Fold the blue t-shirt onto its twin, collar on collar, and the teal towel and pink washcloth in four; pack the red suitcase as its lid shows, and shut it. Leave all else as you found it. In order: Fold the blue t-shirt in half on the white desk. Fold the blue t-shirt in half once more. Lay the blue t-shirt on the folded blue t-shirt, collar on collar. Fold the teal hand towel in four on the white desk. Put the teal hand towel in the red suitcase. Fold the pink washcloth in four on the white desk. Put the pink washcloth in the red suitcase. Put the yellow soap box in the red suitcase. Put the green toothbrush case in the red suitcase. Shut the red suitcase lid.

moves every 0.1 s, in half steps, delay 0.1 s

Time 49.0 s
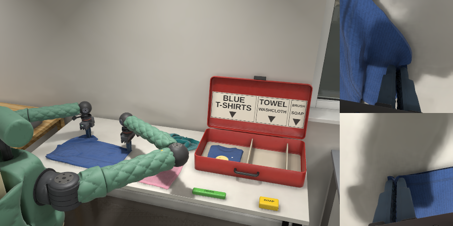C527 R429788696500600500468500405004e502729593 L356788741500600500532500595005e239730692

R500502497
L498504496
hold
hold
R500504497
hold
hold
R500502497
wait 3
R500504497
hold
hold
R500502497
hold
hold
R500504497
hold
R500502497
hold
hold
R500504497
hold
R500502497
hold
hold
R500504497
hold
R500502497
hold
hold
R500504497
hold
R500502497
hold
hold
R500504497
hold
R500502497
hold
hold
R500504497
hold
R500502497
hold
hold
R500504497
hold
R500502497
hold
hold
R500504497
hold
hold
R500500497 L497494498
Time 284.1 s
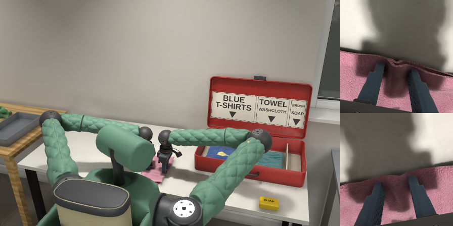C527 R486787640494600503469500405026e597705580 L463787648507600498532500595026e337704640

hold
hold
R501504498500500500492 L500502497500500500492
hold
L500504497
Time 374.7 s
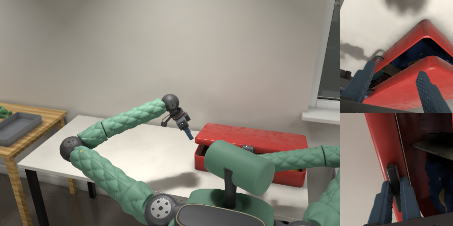C527 R596743620531517593495599484012e698704541 L521721624545589505484502599060e385705571

R499516494507500498500
hold
R501500498503500500500
hold
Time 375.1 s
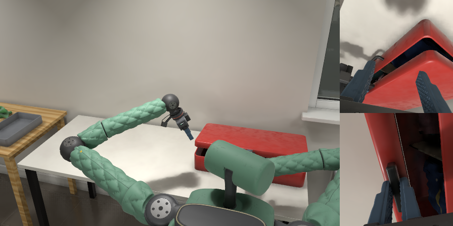C527 R596746619531514594495599487012e698706542 L521721624545589505484502599060e385705571

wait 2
R501498498
R501500498503500500500
R501504498504500498500
R501506498
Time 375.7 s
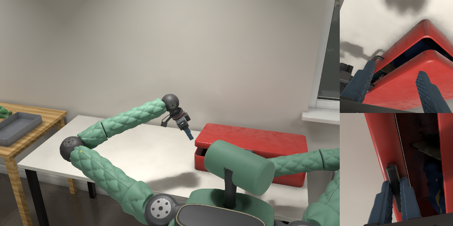C527 R596746619531513594496599488012e698706542 L521721624545589505484502599060e385705571

R501508498504500498500
R500506500504500498500
R500506500504500498500
R500506500504500498500e491504508
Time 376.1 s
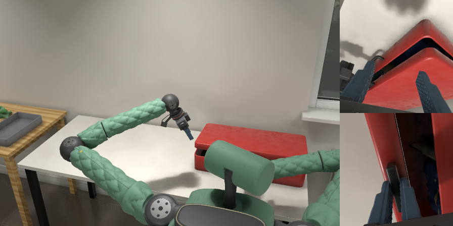C527 R596748619531511594497599490012e697708543 L521721624545589505484502599060e385705571

R500506500504500498500
R500506500504500498500
R500506500504500498500
R500506500504500498500
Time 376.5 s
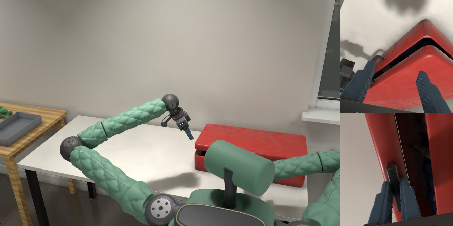C527 R596751619532509594497600492012e696709544 L521721624545589505484502599060e385705571

R500504500504500498500
R500506500504500498500
R500506500504500498500
R500508500504500498500
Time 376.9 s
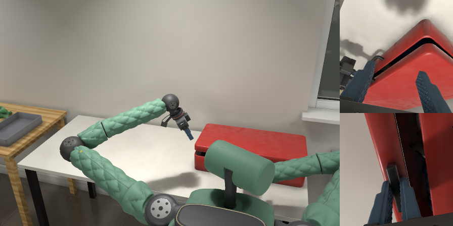C527 R596753618532507595498600494012e696710544 L521721624545589505484502599060e385705571

R500506500506500499500
R500506500504498498500
R500506500504498498500
R500504500504500498500
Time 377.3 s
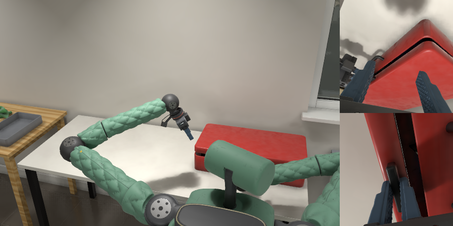C527 R596755618531504595499600496012e696712545 L521721624545589505484502599060e385705571

R500506500506500499500
R500506500507500498500
R500506500e495504506
R500506500504500498500e495504506
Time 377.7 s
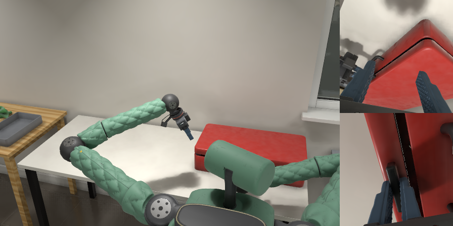C527 R596757618532501595500600499012e695713546 L521721624545589505484502599060e385705571

R500504500504500498500e495504506
R500506500504500498500
R500506500504500498500
R500506500504500498500
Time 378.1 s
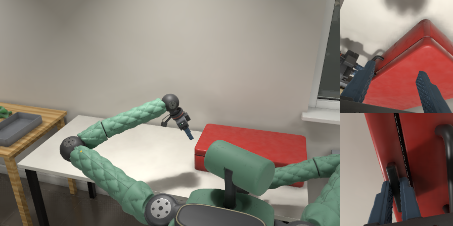C527 R596759618532499595500600501012e694714547 L521721624545589505484502599060e385704571

R500506500504500498500
R500506500504500498500
R501498498500500500500
R500498500500500500507
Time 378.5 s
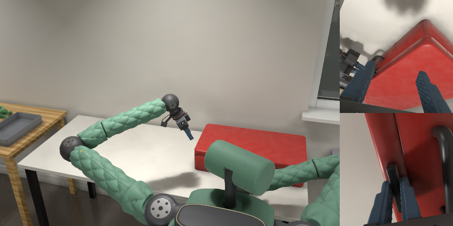C527 R596759618532496595501600504012e694715547 L521721623545589505484502599060e385704571

hold
hold
hold
hold
R500496500500498500490
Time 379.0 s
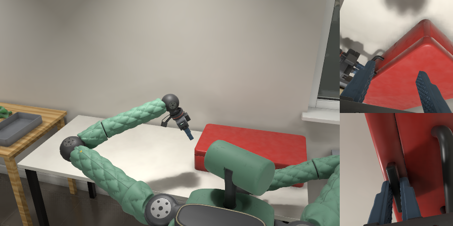C527 R596759618532496595501600503012e694715547 L521721624545589505484502599060e385704571

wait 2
R500498500
hold
R500500500
hold
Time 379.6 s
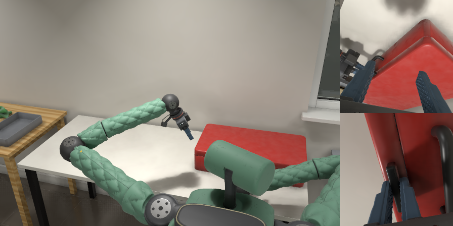C527 R596759618532497595501600503012e694715547 L521721624545589505484502599060e385704571

R500502500
hold
R500504500
hold
R500506500501500498500
hold
R500508500
hold
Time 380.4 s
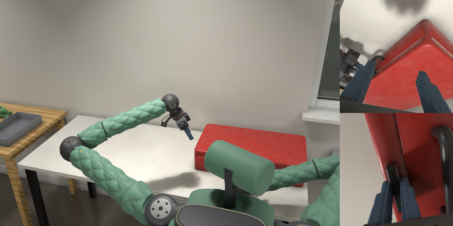C527 R596759618532496595501600504012e694716547 L521721624545589505484502599060e385704571

R500510500
hold
R501498498500500500500
hold
hold
